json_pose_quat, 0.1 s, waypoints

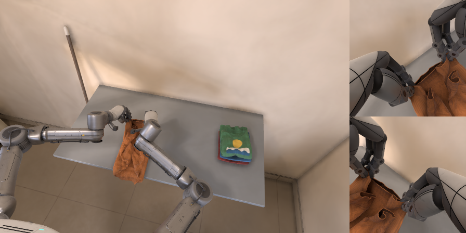R 756 -67 144, 23 16 -96, 94 22 26, 0, tips 19 51 131, 26 58 136, 6 59 136, -11 52 131. L 754 56 145, 24 -16 -96, -94 20 -27, 0, tips 19 -49 131, 25 -61 136, 6 -59 134, -11 -55 131. Base. Camera 104 -354 1104, 60 13 -79, 22 -97 1
{"right": {"position": [0.756, -0.067, 0.144], "rotation": [0.040, 0.609, 0.780, 0.136], "gripper": 0.000, "thumb": [0.019, 0.051, 0.131], "index": [0.026, 0.058, 0.136], "middle": [0.006, 0.059, 0.136], "ring": [-0.011, 0.052, 0.131]}, "left": {"position": [0.754, 0.056, 0.145], "rotation": [0.045, -0.617, 0.774, -0.136], "gripper": 0.000, "thumb": [0.019, -0.049, 0.131], "index": [0.025, -0.061, 0.136], "middle": [0.006, -0.059, 0.134], "ring": [-0.011, -0.055, 0.131]}, "base": [0.000, 0.000, 0.000]}

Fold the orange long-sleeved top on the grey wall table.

{"right": {"position": [0.733, -0.068, 0.156], "rotation": [0.055, 0.607, 0.778, 0.152], "thumb": [0.022, 0.077, 0.116], "index": [0.021, 0.037, 0.126], "middle": [0.006, 0.048, 0.130]}, "left": {"position": [0.732, 0.055, 0.157], "rotation": [0.056, -0.617, 0.770, -0.153], "thumb": [0.021, -0.075, 0.117], "index": [0.021, -0.040, 0.126], "middle": [0.006, -0.050, 0.130]}}
